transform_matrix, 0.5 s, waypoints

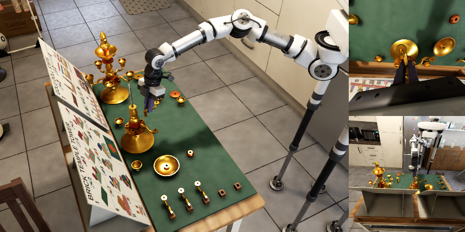R 932 72 182, 18 18 -97, -72 70 0, 9. Base. Camera 810 992 1058, 1 -71 -71, -100 -1 -1
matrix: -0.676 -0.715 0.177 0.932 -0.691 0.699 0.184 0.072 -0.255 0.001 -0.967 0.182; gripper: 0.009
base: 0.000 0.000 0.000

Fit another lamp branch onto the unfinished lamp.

matrix: -0.705 -0.683 0.189 0.951 -0.660 0.730 0.177 0.069 -0.259 0.000 -0.966 0.162; gripper: 0.000
